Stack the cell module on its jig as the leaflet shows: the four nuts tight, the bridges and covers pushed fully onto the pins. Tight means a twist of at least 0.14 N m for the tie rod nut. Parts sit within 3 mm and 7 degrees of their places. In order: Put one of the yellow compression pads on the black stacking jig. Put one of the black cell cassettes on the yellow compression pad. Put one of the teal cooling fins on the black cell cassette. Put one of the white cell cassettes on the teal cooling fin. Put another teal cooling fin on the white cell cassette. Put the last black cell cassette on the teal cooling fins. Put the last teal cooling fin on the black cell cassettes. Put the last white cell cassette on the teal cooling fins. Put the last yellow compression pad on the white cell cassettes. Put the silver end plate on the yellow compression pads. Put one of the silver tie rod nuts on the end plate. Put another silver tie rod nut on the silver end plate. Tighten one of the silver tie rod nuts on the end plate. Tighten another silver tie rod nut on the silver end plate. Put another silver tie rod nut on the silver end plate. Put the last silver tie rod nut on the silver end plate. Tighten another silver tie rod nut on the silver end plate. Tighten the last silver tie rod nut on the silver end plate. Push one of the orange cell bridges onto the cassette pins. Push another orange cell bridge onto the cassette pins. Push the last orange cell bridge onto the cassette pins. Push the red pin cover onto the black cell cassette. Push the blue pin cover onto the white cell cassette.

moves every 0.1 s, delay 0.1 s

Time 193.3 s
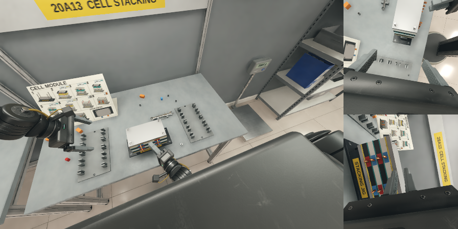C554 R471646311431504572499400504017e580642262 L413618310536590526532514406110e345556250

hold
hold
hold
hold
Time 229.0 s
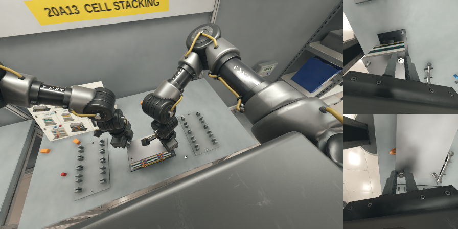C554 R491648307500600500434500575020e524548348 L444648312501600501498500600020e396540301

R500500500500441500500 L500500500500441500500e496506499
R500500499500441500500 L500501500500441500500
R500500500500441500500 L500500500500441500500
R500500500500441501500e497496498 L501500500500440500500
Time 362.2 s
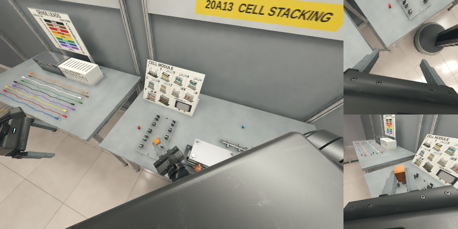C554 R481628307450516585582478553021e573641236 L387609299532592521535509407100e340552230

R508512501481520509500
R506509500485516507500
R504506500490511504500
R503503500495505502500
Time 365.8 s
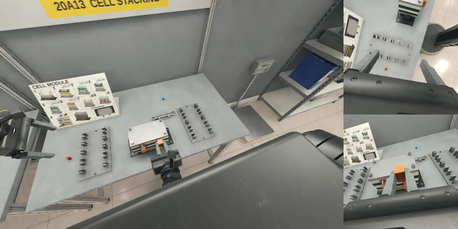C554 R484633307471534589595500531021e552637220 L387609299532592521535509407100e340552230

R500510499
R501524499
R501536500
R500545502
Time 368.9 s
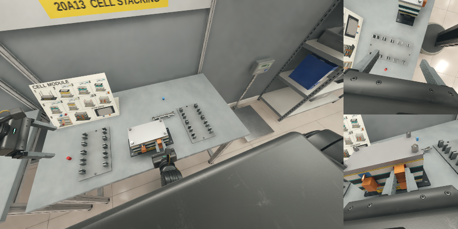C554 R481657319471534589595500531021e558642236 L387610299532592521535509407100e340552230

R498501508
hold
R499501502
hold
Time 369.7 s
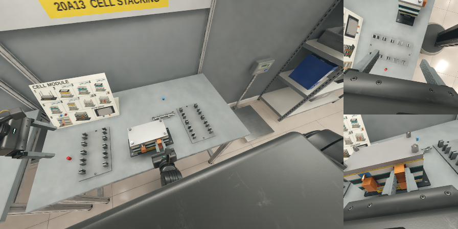C554 R480657319471534589595500531021e557642236 L387609299532592521535509407100e340552230

R500500501
hold
hold
hold
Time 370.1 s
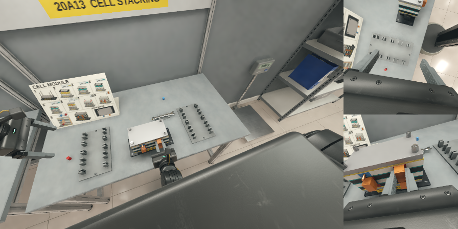C554 R481657318471534589595500531021e558642235 L387610299532592521535509407100e340552230

R500500500
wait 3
R500500500500500500514
R500500500500500500513
hold
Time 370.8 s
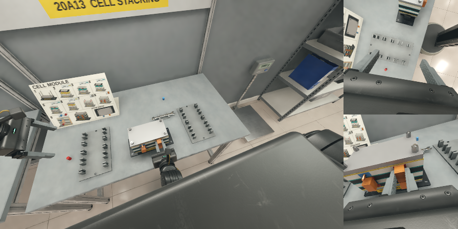C554 R481657318471534589595500531023e558642235 L387610299532592521535509407100e340552230

hold
hold
R502500496
R504501491
R506501484
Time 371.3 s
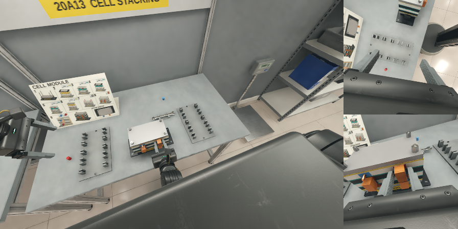C554 R481657318471534589595500531034e558642235 L387610299532592521535509407100e340552230

R507501481
R507500485
R507500494
R510500503
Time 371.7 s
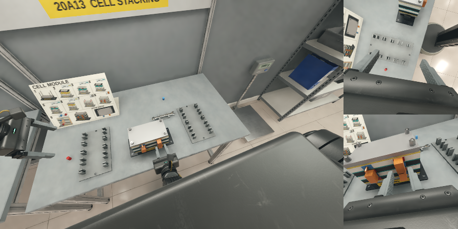C554 R483658312471534589595500531034e561640230 L387610299532592521535509407100e340552230

R514500509
R511500512
R504500512
R499500510
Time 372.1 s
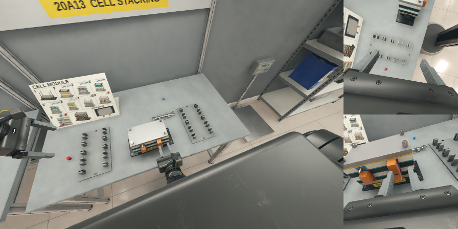C554 R487658314471534589595500531034e565641232 L387610299532592521535509407100e340552230

R497501507
R497501506
hold
R499501503
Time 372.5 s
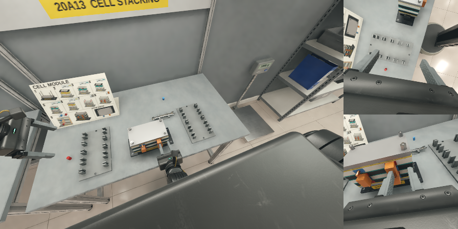C554 R487658317471534589595500531034e564641234 L387609299532592521535510407100e340552231

R500501498
R502501494
R503500491
R503500492
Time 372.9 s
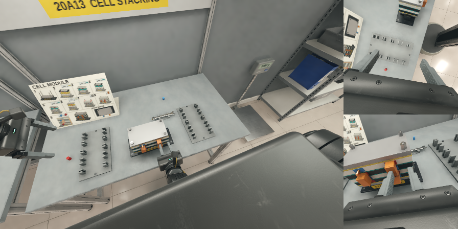C554 R488658315471534589595500531034e565641232 L387610299532592521535509407100e340552230

hold
hold
hold
hold
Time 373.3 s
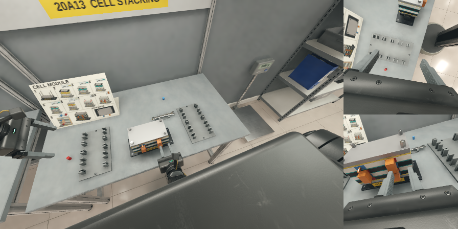C554 R488658313471534589595500531034e565640231 L387609299532592521535509407100e340552230

R501495501502498501540 L496505500499501502460e499497503
R503490502504495502540 L491512501498503505460e501495507
R506480506508490505540 L482523503496505509460e502490513
R509472511512486507540 L474533505494507513460e503488520
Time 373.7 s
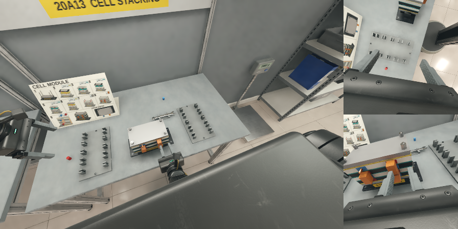C554 R489656314468532589594500534036e569640233 L386612299530593520533509406098e341551231

R512466516516481509540 L467541506493508516460e505487525
R512463517518479511535 L464544506493509518472e506489528
R513462516519478511500e564479565 L463545505494509518500e509490529
R512462513519477510500 L464545505495508518500e509499529
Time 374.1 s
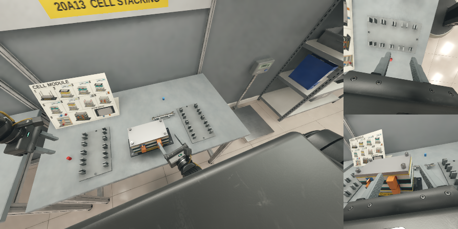C554 R492644319446510583584502554094e590638249 L374627301513599509521506403041e342547240

R513464511518476508500 L463546505496508518500e510509529
R512466509517475506500 L465546506496508518500
R513469508517474503500 L465548506496508518500
R513472507517474501500 L467548506497508517500
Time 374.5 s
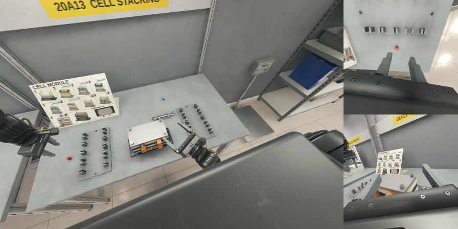C554 R497630323423485562563494577100e611626272 L359645303490599503509503400041e346550251

R514474506516474499500 L471546505498508515500
R514476505515474498500 L477544504499506512500
R515479505514474495500 L485542502499504509500
R516482506514474491500 L492538502500502505500
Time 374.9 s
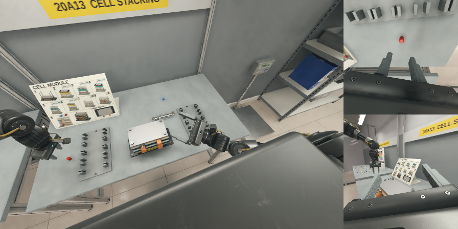C554 R502620325407476528533475591100e623608291 L348663305471596501498500400041e351560259

R517485508514476488500 L497528501
R519487509513477486500 L499518500
R520489510512479483500 L500509499
R520491511511481480500
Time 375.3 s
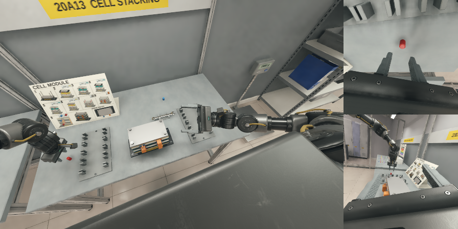C554 R509614328401489492498457590100e629590303 L345675306467594501497500400041e354568262

R520494514510484477500 L501500500
R521496517509487474500
R522497520509491472500
R522497521508495471500
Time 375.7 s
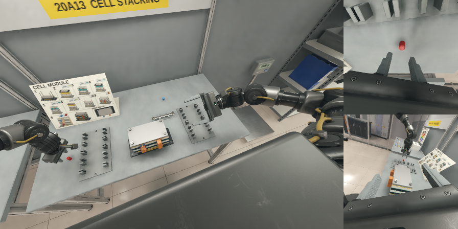C554 R517611333407520471464452580100e631575311 L345676306466594501497500400041e354569263

R522497522507499471500
R521498522505503471500
R520499522504507471500
R519499522503510472500
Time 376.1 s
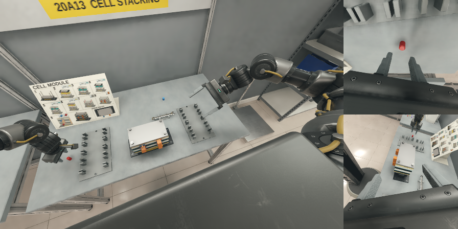C554 R527610341422556472446463576100e628566318 L346676306466594501497500400041e354569262

R516500521503513473500
R513501519502516475500e483486520
R510502517501518477500e483481519
R509502514500518480500e484478517
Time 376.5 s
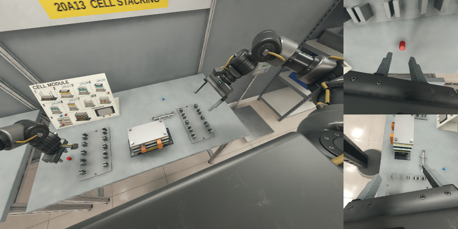C554 R534610349444581485450481584100e623560325 L346675306466594501497500400041e354568262

R507500510500514485500e486482514
R505501507500509489500e488488510
R503501503500505494500
R501500501
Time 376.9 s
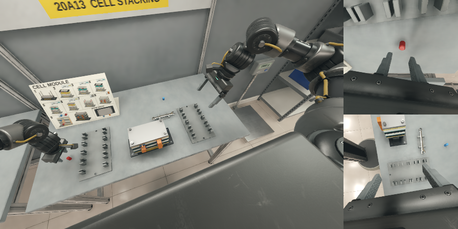C554 R537610354460592494464491593100e618554330 L346675306467594501497500400041e354568262

hold
hold
hold
hold
hold
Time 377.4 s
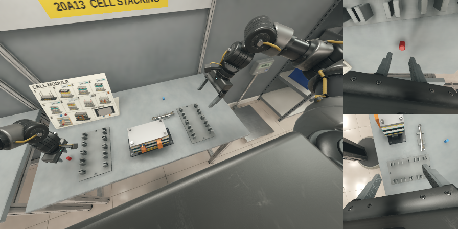C554 R537610354462592495466491594100e617553331 L346675306467594501497500400041e354568262

R499501500 L499500500
hold
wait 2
L500503499500500500489
L501507500
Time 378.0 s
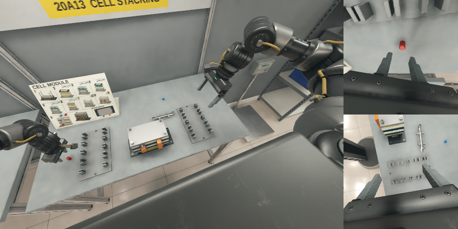C554 R537610354462592495466491594100e617553331 L345675306467594501497500400041e354568262

L501513500
L501518500500501501500
L500519500
L501516500
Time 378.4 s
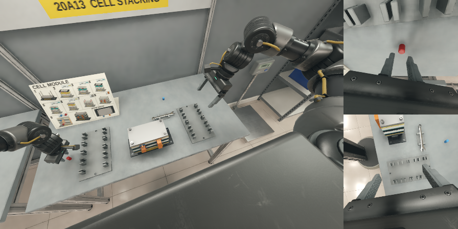C554 R537610354462592495466491594100e617553331 L345680306466594501496500400030e355571263

L500511500
R500499499 L501507500
L500504499
hold
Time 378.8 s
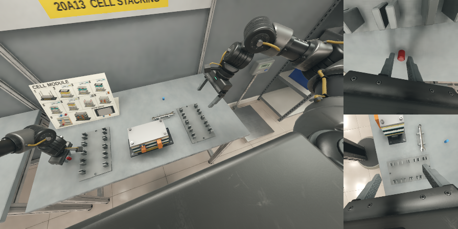C554 R537610354462592495466491594100e617553331 L346685306466594501496500400030e357575264

R500500500
L500499500500500500470
hold
hold
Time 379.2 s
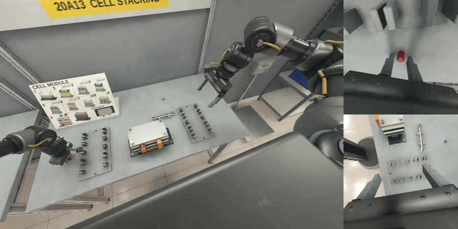C554 R537610354462592495466491594100e617553331 L346685306466594501496500400028e357575264

L500500500
hold
hold
L500495500
L501489500
